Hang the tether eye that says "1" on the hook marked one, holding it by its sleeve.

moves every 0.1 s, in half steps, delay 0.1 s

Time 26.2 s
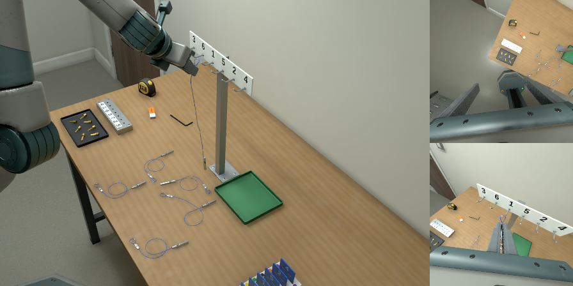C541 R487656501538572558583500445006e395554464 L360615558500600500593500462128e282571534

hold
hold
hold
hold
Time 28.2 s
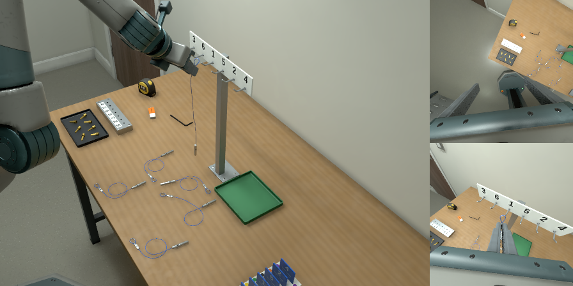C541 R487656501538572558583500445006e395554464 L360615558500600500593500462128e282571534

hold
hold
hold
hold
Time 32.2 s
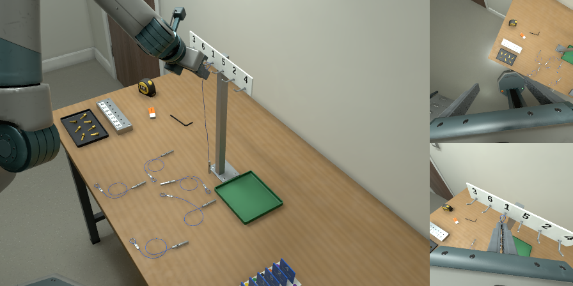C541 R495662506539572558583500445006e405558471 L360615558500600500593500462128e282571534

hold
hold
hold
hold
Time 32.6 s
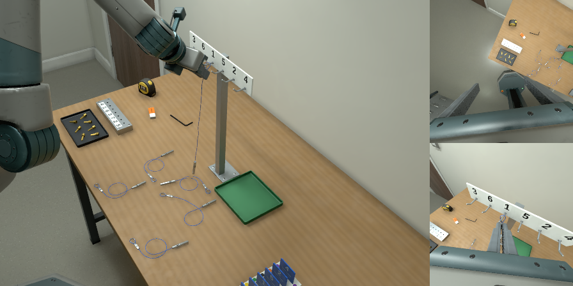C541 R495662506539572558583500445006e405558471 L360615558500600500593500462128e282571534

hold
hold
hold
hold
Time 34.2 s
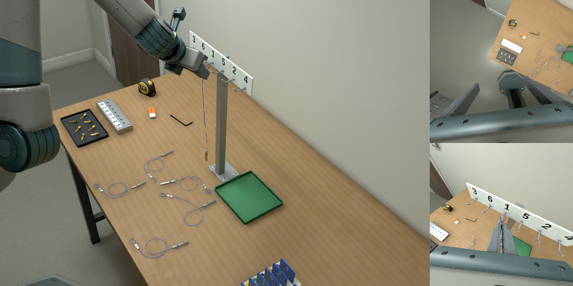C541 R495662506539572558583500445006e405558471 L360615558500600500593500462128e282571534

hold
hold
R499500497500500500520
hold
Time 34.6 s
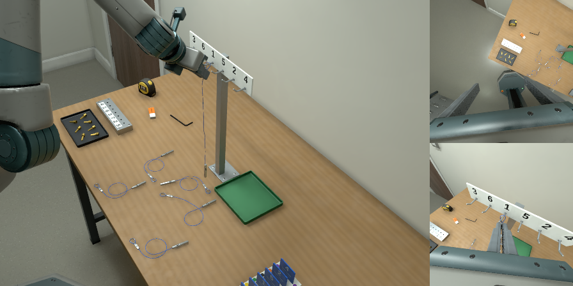C541 R495662506539572558583500445006e405558471 L360615558500600500593500462128e282571534

hold
hold
hold
R497498492497500501500
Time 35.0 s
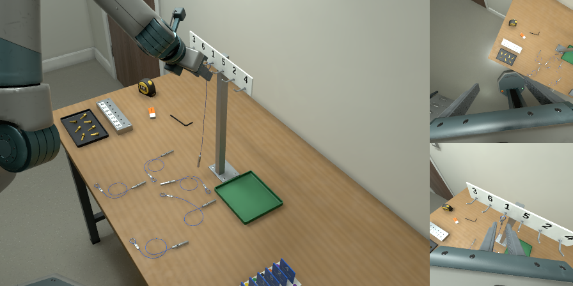C541 R495662506539572558583500445026e405558471 L360615558500600500593500462128e282571534

R492498486494500504500
R483500472488500508500
R473504460482500513500
R462512443477500517500
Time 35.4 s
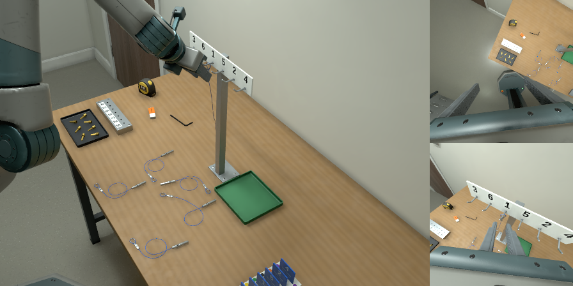C541 R494663505538574556583500445026e404557470 L360615558500600500593500462128e282570534

R455522432471500519500e478498496
R455528432471500519500e482504508
R463528441474500518500e487510518
R474520460481500512500e495510519
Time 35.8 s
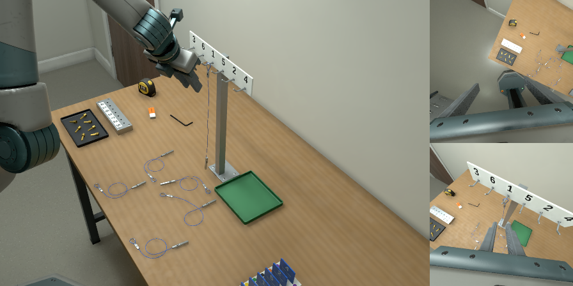C541 R487666494529585544583500445026e400556468 L360615558500600500593500462128e282571534

Re499508515
R495504492
hold
hold
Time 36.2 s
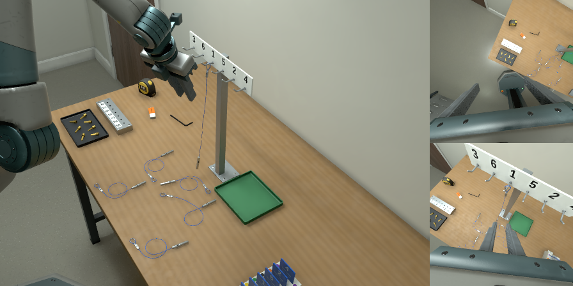C541 R484668490525590536583500445026e399557470 L360615558500600500593500462128e282570534

hold
hold
hold
hold
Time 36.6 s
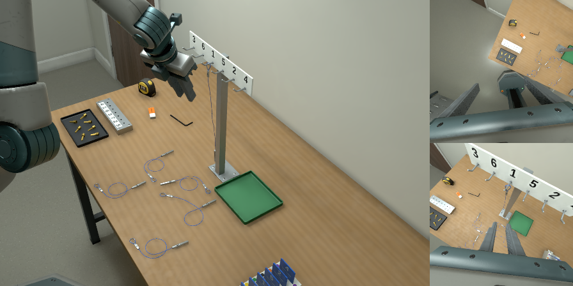C541 R484669489524590536583500445026e399557470 L360615558500600500593500462128e282570534

hold
hold
hold
hold
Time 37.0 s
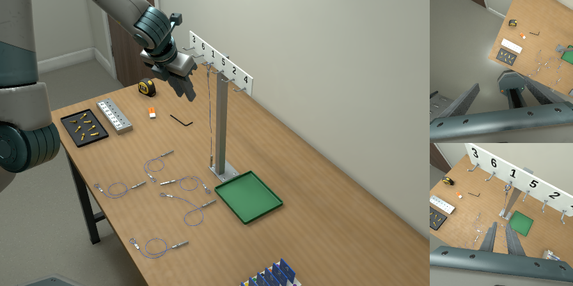C541 R484669489524590536583500445026e399557470 L360615558500600500593500462128e282570534

hold
hold
hold
hold
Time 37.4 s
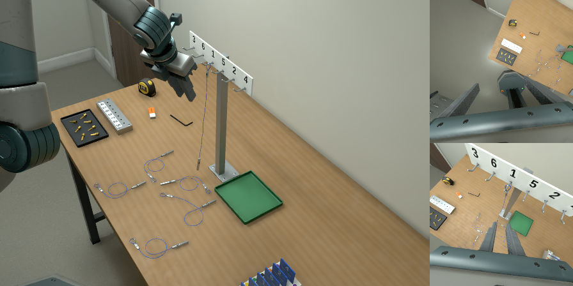C541 R484669489524590536583500445026e399557470 L360615558500600500593500462128e282570534

hold
hold
hold
hold
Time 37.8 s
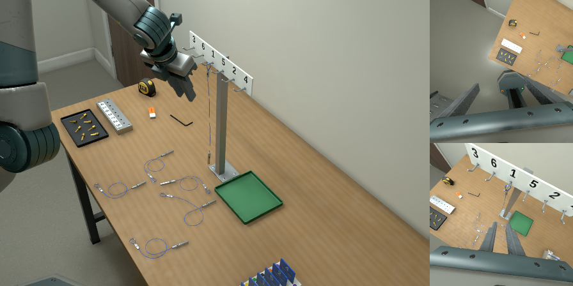C541 R484669489524590536583500445026e399557470 L360615558500600500593500462128e282570534

hold
hold
hold
hold
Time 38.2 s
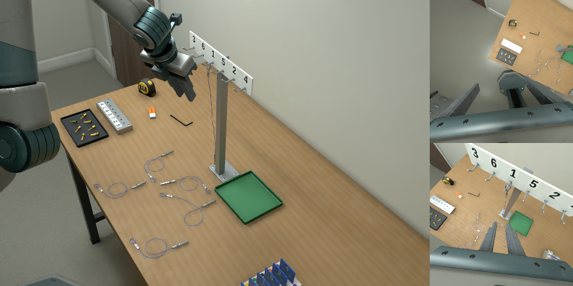C541 R484669489524590536583500445026e399557470 L360615558500600500593500462128e282570534

hold
hold
hold
hold
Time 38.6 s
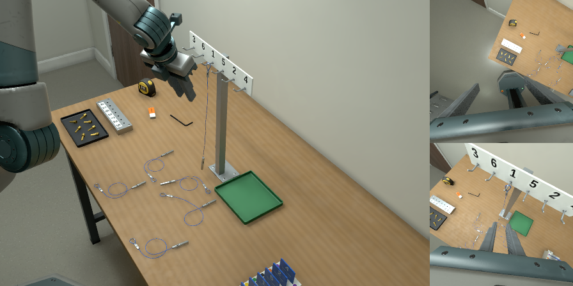C541 R484669489524590536583500445026e399557470 L360615558500600500593500462128e282570534

hold
hold
hold
hold
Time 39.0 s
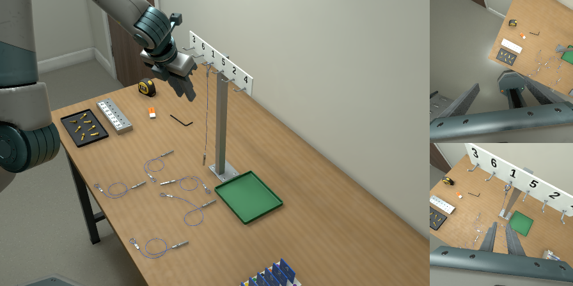C541 R484669489524590536583500445026e399557470 L360615558500600500593500462128e282570534

hold
hold
hold
hold
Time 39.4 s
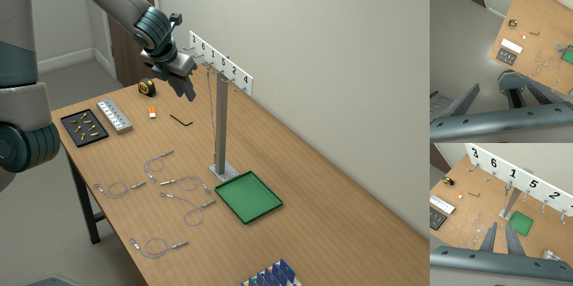C541 R484669489524590536583500445026e399557470 L360615558500600500593500462128e282570534

hold
hold
hold
hold
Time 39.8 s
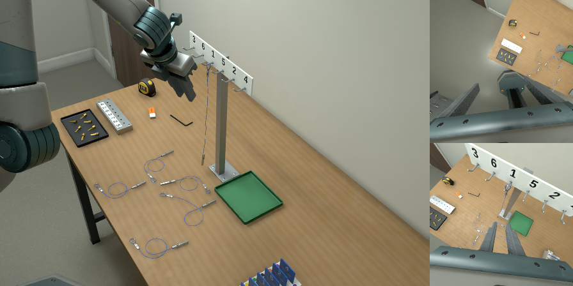C541 R484669489524590536583500445026e399557470 L360615558500600500593500462128e282570534

hold
hold
hold
hold
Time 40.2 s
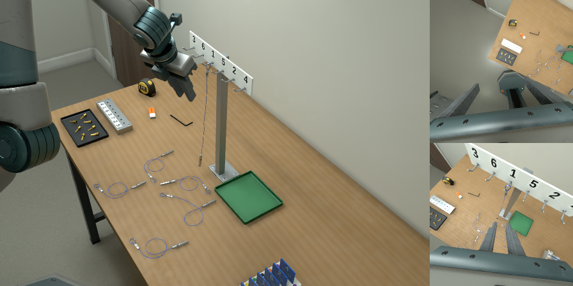C541 R484669489524590536583500445026e399557470 L360615558500600500593500462128e282570534

hold
R495514492499508502500
R489536485496518505500e506510517
R480572473491534507500e514518531
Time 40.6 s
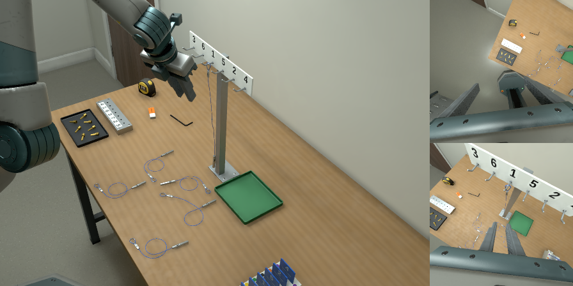C541 R484669489525590536583500444026e399557470 L360615558500600500593500462128e282570534

R470602465487546512500e521532553
R464628461485558516500e535546571
R460640464485562518500e548562589
R461646468486566520500
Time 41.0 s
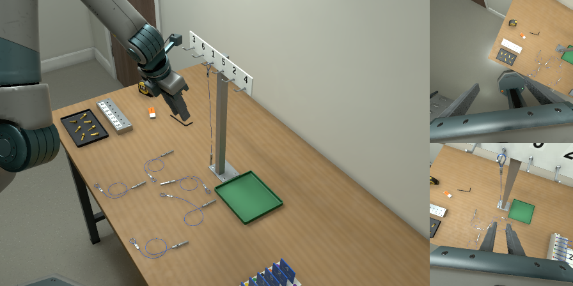C541 R479685484526594524567500426026e403561478 L360615558500600500593500462128e282571534

R461648472488566521500
R463650480492566522500
R464650487493564523500
R468650494495564524500e590616579
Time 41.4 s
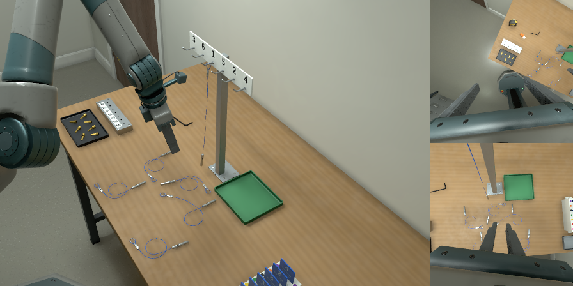C541 R473710480520598507533500406026e413576495 L360615558500600500593500462128e282570534

R471648502498564523500e577630578
R475636510500560522500e549642579
R478620513502554518500e538632564
R485588511503540514500e532598540
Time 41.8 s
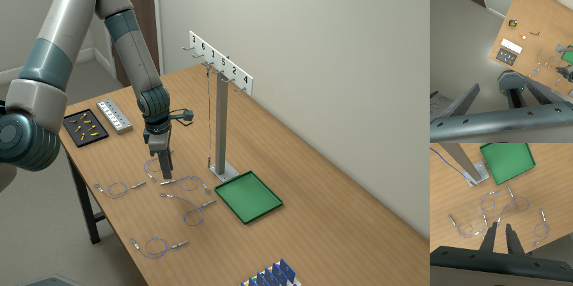C541 R468736480507600499495500400026e426598509 L360615558500600500593500462128e282570534

R490558509503526510500
R494530504502514505500
R497512501
hold
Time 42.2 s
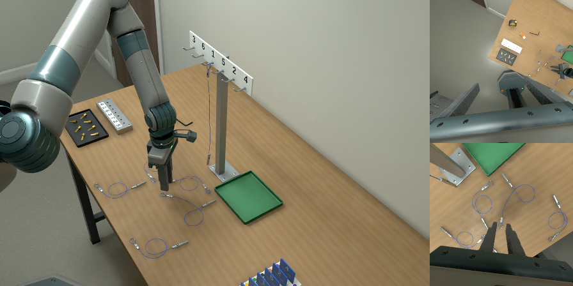C541 R466749482500600500476500403026e431611514 L360615558500600500593500462128e282570534

hold
hold
hold
R504510495500500500489e493526512
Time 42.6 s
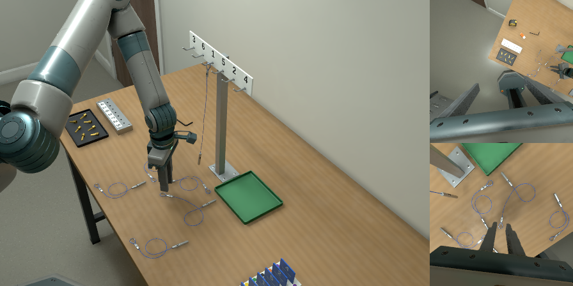C541 R466749483500600500475500403026e431611514 L360615558500600500593500462128e282570534

R508524495e487550523
R511538493e495564524
R513544494e506562519
R508542495e510550514
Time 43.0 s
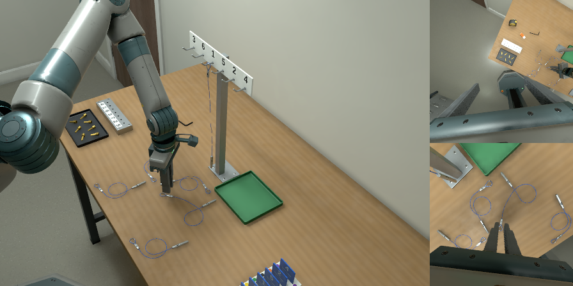C541 R467753482500600500475500403015e430617517 L360615558500600500593500462128e282570534

R506536496
R501524498
R499516497
hold
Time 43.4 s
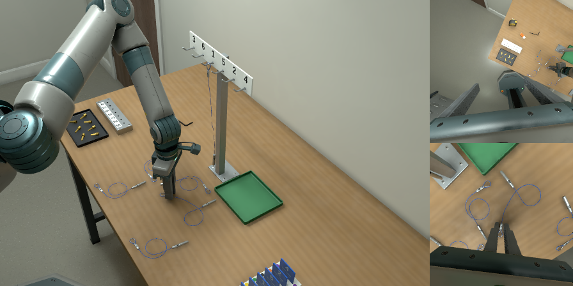C541 R468759482500600500475500403015e432625519 L360615558500600500593500462128e282570534

hold
hold
hold
R501498498500500500485
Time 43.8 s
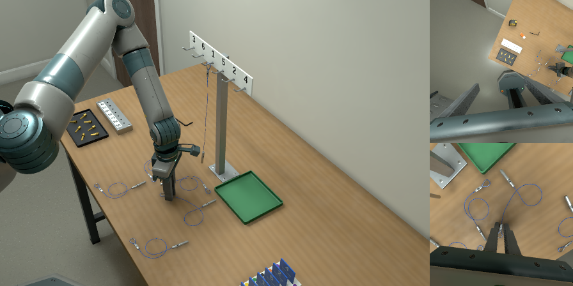C541 R468760482500600500475500403015e432626519 L360615558500600500593500462128e282570534

hold
hold
hold
hold
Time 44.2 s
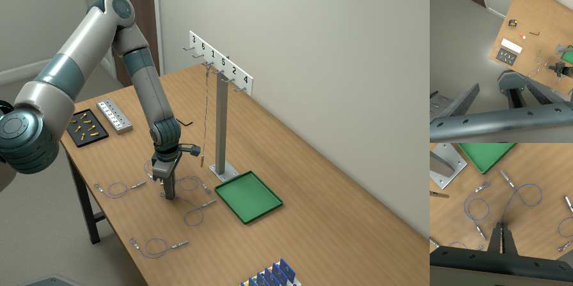C541 R468760482500600500475500403006e432626519 L360615558500600500593500462128e282570534

hold
R499498497500498500500
R496492494500492500500
R492484486499480502500
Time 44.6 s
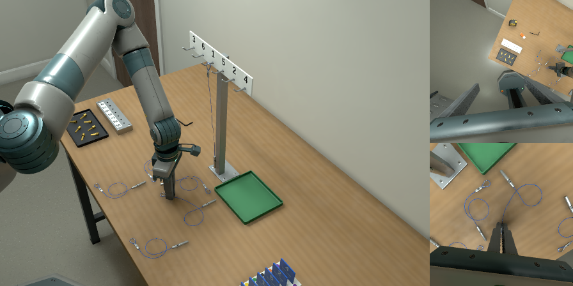C541 R468760482500600500475500403006e432626519 L360615558500600500593500462128e282570534

R486480475498460506500
R483480461496440511500
R481484448497420514500
R483490438498408516500
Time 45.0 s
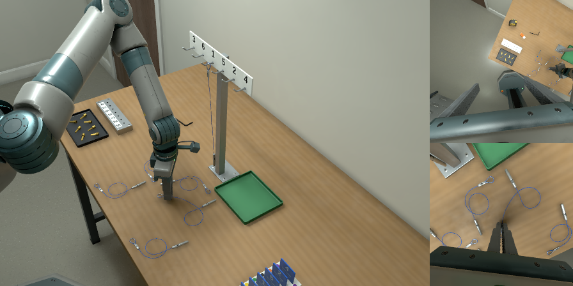C541 R467758478497600498495498400006e431626520 L360615558500600500593500462128e282570534

R489494432500400517500
R498498431500398517500
R507498432503398516500
R514500435508398514500
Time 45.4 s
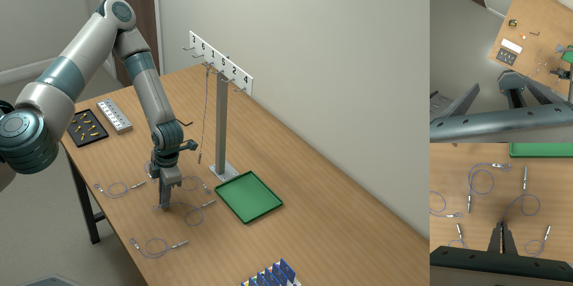C541 R465756469491599494543499410006e433632520 L360615558500600500593500462128e282570534

R522500438510398512500
R529500440512398509500
R537498448513398505500
R542498452516398504500
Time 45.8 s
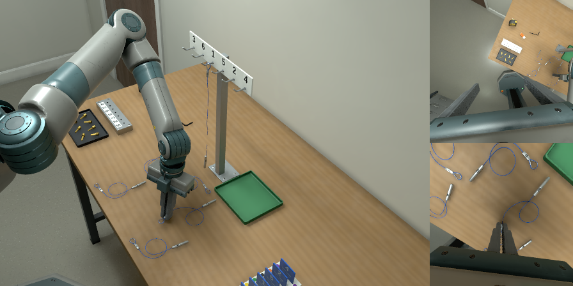C541 R468757457487599491590508458006e439639519 L360615558500600500593500462128e282570534

R547498460515396499500
R551502466516396497500
R554504476515398495500
R553508484514402492500
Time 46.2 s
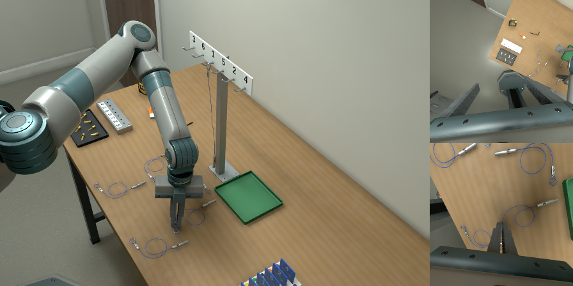C541 R475756451490599493599511511006e446647517 L360615558500600500593500462128e282570534

R547512490512412490500
R538516495510428491500
R527514497507448492500
R518512498504466495500
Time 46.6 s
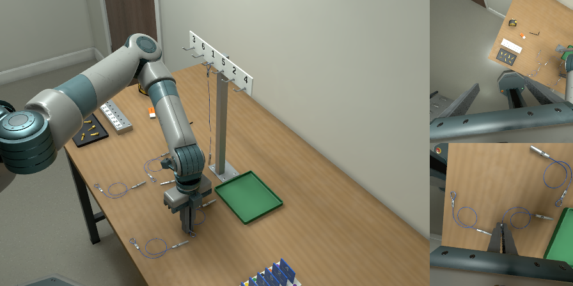C541 R485759448498600498574503567006e449656516 L360615558500600500593500462128e282570534

R509506499503480497500
hold
hold
hold
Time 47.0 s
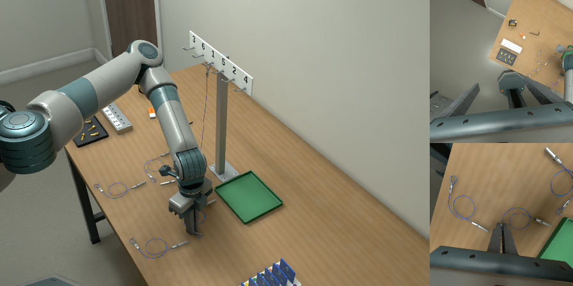C541 R487760448500600500563500578006e449659515 L360615558500600500593500462128e282570534

hold
hold
hold
hold
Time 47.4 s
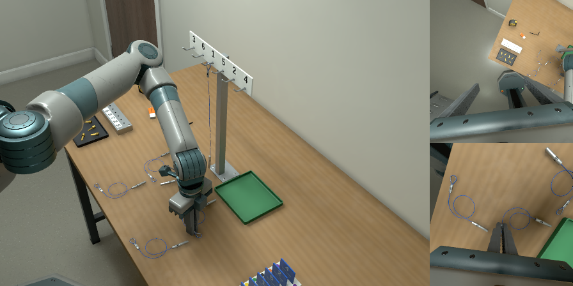C541 R487760448500600500563500578006e449659515 L360615558500600500593500462128e282570534

hold
hold
hold
hold
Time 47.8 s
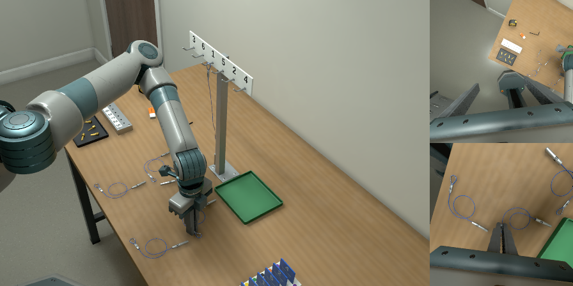C541 R487760448500600500563500578006e449659515 L360615558500600500593500462128e282570534

hold
hold
hold
hold
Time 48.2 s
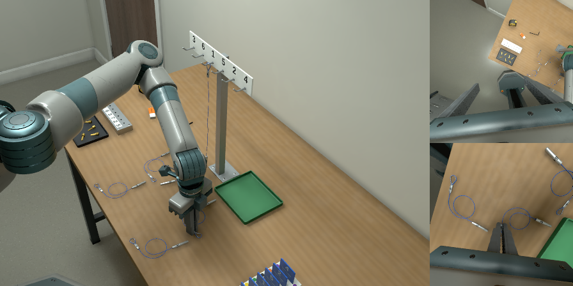C541 R487760448500600500563500578006e449659515 L360615558500600500593500462128e282570534

hold
hold
hold
hold
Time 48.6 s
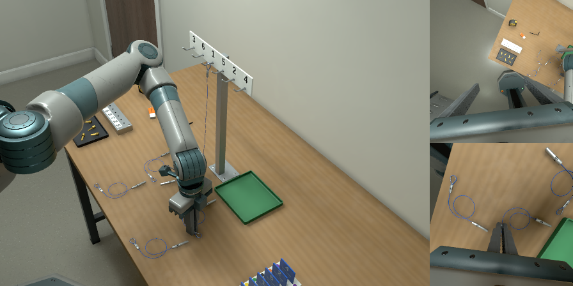C541 R487760448500600500563500578006e449659515 L360615558500600500593500462128e282570534

hold
hold
hold
hold
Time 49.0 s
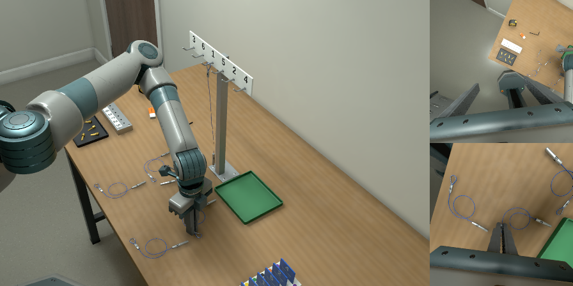C541 R487760448500600500563500578006e449659515 L360615558500600500593500462128e282570534

hold
hold
hold
hold
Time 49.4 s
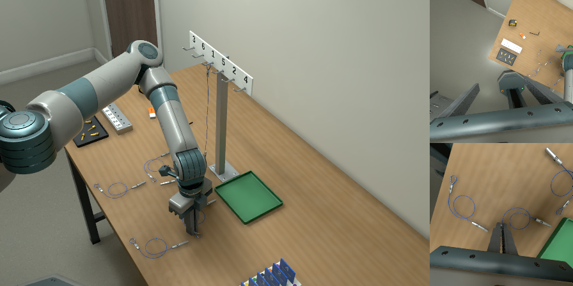C541 R487760448500600500563500578006e449659515 L360615558500600500593500462128e282570534

hold
hold
hold
hold
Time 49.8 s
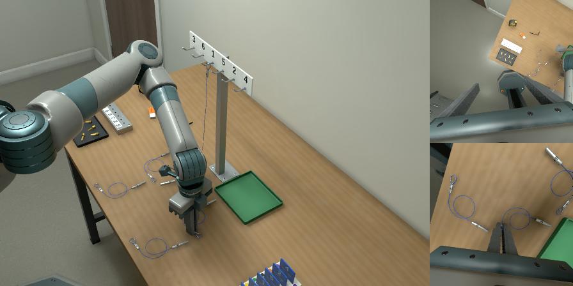C541 R487760448500600500563500578006e449659515 L360615558500600500593500462128e282570534

R498498499500500500512
hold
hold
hold
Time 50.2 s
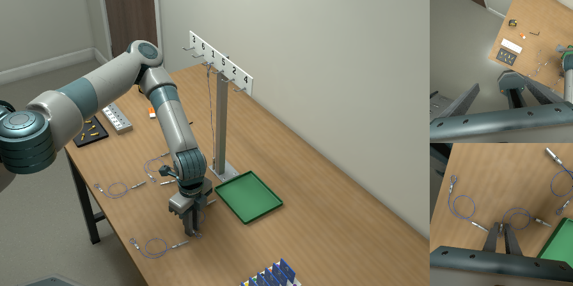C541 R487760448500600500563500578018e449659516 L360615558500600500593500462128e282570534

R499496497
R501488498
R503470497
R507444492
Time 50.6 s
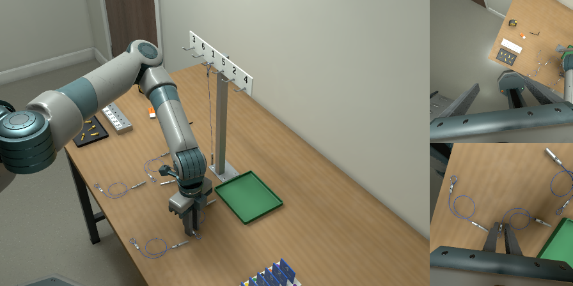C541 R487760448500600500563500578018e449659516 L360615558500600500593500462128e282570534

R518420481e520434493 Le506502502
R533402470e535422481
R542404462e541422477
R545418461e543438471
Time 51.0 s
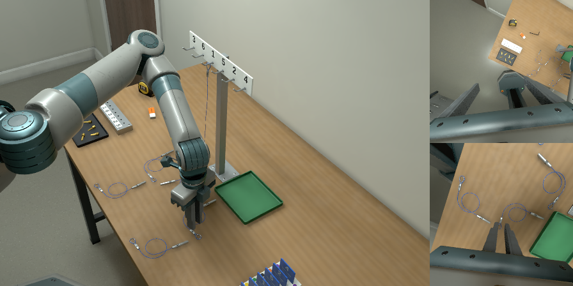C541 R490748446500600500563500578018e453649514 L360615558500600500593500462128e282570534

R534444468e532458478
R519470479e518480487
Re503496497
hold
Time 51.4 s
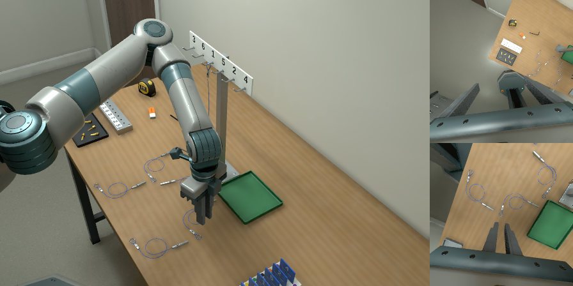C541 R497737440500600500563500578018e459640510 L361615557500600500593500462128e282570534

hold
hold
hold
hold
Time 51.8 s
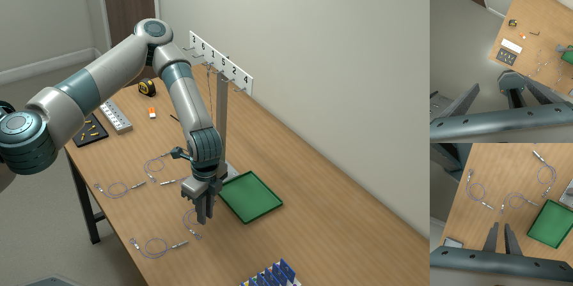C541 R497737440500600500563500578018e459640510 L360615558500600500593500462128e282570534

hold
hold
hold
hold
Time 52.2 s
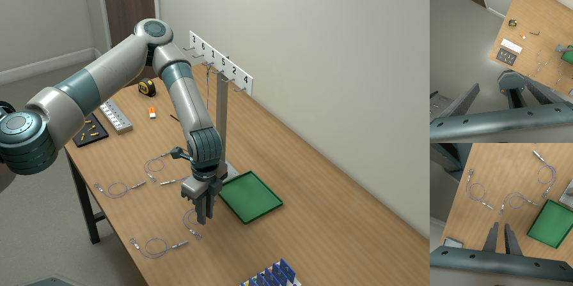C541 R497737440500600500563500578018e459640510 L361615558500600500593500462128e282570534

hold
hold
hold
hold
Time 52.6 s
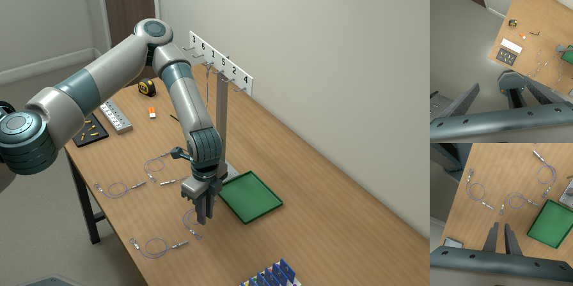C541 R497737440500600500563500578018e459641510 L360615558500600500593500462128e282570534

hold
hold
hold
hold
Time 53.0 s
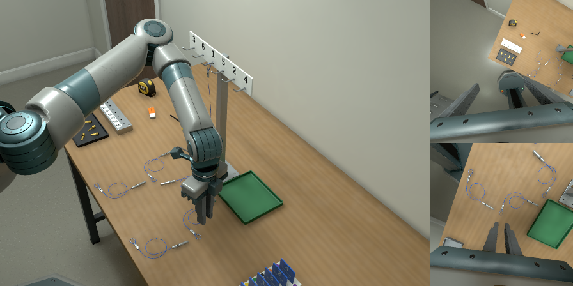C541 R497737440500600500563500578018e459641510 L360615558500600500593500462128e282570534

hold
hold
hold
hold
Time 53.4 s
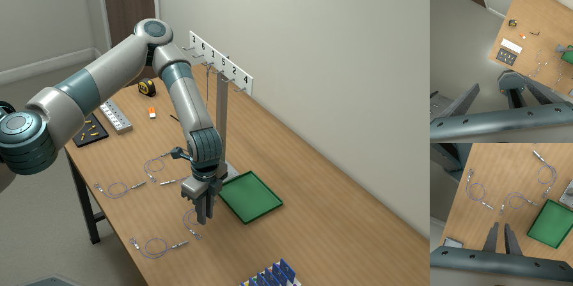C541 R497737440500600500563500578018e459641510 L360615558500600500593500462128e282570534

hold
hold
hold
hold
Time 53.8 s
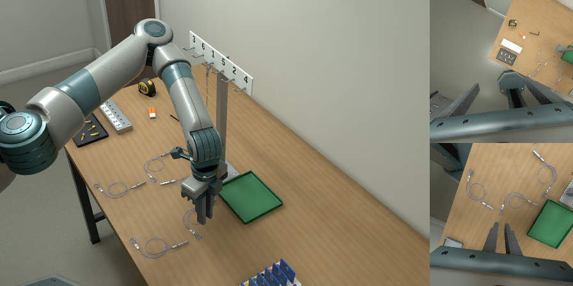C541 R497737440500600500563500578018e459641510 L360615558500600500593500462128e282570534

hold
hold
hold
hold
